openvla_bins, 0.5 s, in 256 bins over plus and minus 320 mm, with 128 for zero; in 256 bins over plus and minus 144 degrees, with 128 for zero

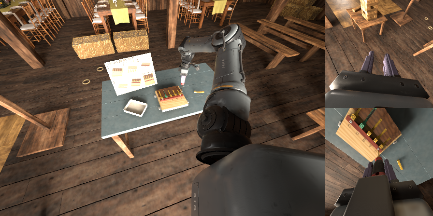R 166 -226 916, 0 60 80, 29 -77 57, 33. L -300 995 64, -71 9 70, 44 -72 54, 30. Head -80 53. Camera 820, 0 -60 -80

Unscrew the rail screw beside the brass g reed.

129 128 128 128 159 169 1 128 128 128 128 128 128 83 128 128
